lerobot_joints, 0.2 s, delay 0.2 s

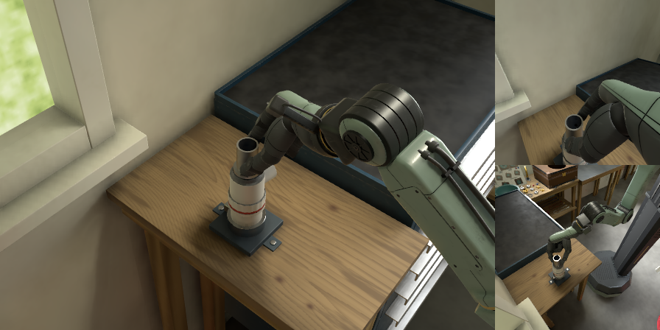R joints -37 9 116 -15 -78 65, 564 341 166, 18 53 -82, 94 -33 0, 13, tips 20 33 148, 21 76 150, 8 54 76, -14 52 68. Torso joints 783. Camera 13 497 723, 68 -19 -71, -25 -97 2
{"j1.pos": -37.3, "j2.pos": 9.1, "j3.pos": 115.6, "j4.pos": -15.0, "j5.pos": -78.2, "j6.pos": 65.2, "grip.pos": 11, "thumb_x.pos": 19.8, "thumb_y.pos": 32.8, "thumb_z.pos": 148.4, "index_x.pos": 20.9, "index_y.pos": 76.0, "index_z.pos": 150.1, "middle_x.pos": 8.3, "middle_y.pos": 53.9, "middle_z.pos": 75.9, "ring_x.pos": -13.5, "ring_y.pos": 51.5, "ring_z.pos": 67.6, "t1.pos": 782.8}

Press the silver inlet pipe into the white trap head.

{"j1.pos": -37.5, "j2.pos": 8.3, "j3.pos": 113.2, "j4.pos": -15.3, "j5.pos": -75.6, "j6.pos": 66.2, "grip.pos": 1, "thumb_x.pos": 23.9, "thumb_y.pos": 62.5, "thumb_z.pos": 138.4, "index_x.pos": 26.0, "index_y.pos": 46.3, "index_z.pos": 138.1, "middle_x.pos": 8.3, "middle_y.pos": 53.6, "middle_z.pos": 76.2, "ring_x.pos": -13.5, "ring_y.pos": 50.7, "ring_z.pos": 68.1, "t1.pos": 782.1}
